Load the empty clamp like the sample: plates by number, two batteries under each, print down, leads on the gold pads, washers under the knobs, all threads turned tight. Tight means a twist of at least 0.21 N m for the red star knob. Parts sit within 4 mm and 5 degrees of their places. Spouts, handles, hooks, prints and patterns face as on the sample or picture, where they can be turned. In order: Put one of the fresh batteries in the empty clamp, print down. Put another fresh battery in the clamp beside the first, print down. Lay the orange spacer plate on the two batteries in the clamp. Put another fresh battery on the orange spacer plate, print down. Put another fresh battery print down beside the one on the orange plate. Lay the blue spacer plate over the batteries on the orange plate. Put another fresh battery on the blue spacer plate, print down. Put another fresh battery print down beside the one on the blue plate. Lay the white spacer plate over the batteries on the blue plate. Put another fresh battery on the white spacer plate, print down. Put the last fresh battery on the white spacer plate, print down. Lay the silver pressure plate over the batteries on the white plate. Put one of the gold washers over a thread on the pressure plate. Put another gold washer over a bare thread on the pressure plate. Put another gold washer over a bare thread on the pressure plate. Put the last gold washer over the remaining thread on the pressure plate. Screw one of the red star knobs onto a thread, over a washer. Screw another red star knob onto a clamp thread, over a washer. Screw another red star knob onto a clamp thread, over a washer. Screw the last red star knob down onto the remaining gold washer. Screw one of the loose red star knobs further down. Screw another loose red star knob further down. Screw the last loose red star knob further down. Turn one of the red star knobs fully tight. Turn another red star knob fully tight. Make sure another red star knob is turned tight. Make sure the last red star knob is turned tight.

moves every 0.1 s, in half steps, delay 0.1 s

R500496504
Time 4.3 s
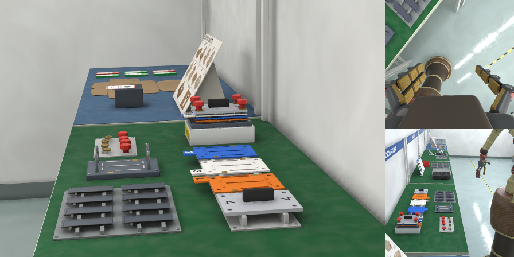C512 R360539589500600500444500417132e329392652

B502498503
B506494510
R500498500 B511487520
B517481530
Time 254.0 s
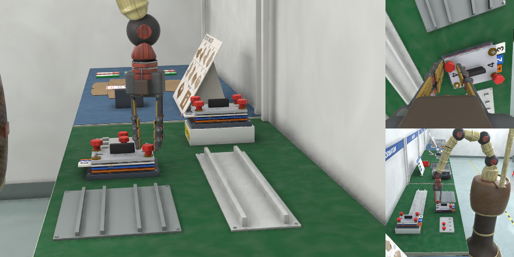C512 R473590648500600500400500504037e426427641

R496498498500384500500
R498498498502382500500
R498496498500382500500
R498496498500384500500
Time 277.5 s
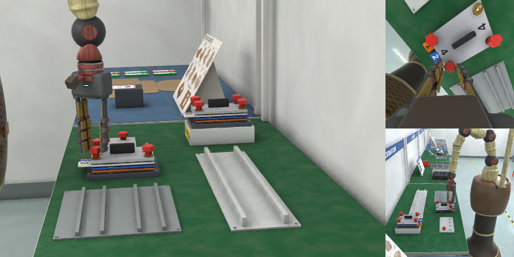C512 R440590645500600499596500471037e414420641

R498498498500384500500
R498496498500384500500
R498496498500384500500
R498498498500386500500
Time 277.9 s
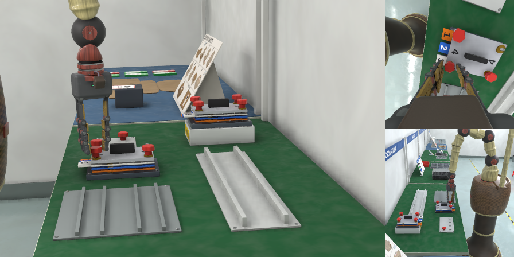C512 R440590645500600499586500550037e416419641

R498498498500386498500
R498496498500392500482
R498496498500432500500
hold
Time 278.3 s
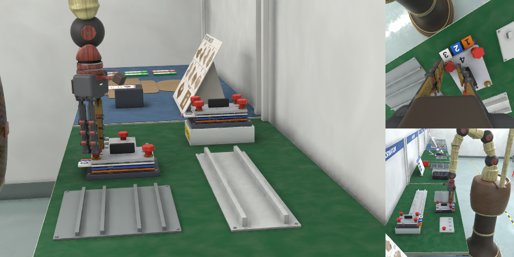C512 R440590645501600500524500597037e419418641

hold
hold
hold
hold
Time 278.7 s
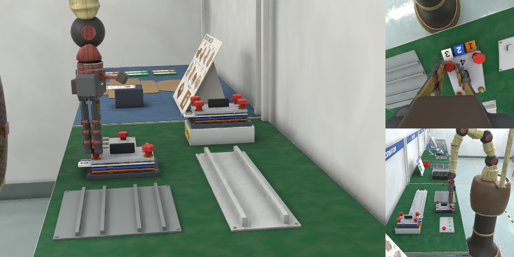C512 R440590645501600500513500599030e420418641

hold
R498496498500546500500
R498496498500592500500
R498496498500614500500
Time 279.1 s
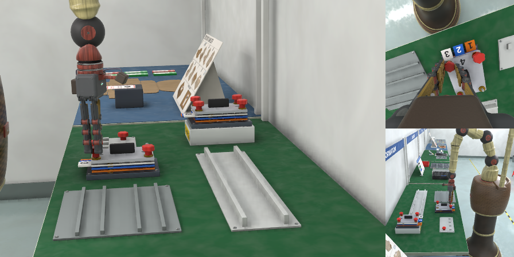C512 R440590645501600500524500597029e419418641

R498496498500614500500
R498496498500616500500
R498496498500616500500
R498496500500616500500
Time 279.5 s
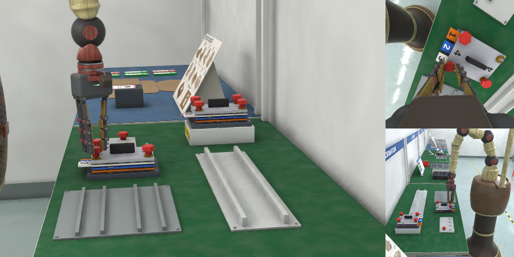C512 R440590645500600499587500550029e417419641

R498496500500616500500
R498496500500616500500
R498496500502616498500
R498496500500616498500
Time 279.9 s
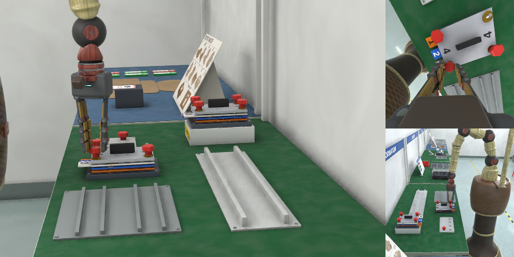C512 R440590645499600499595500470029e415420641

R498496500500616500500
R500496500500614500500
R500496500500614498500
R500496500500616498500
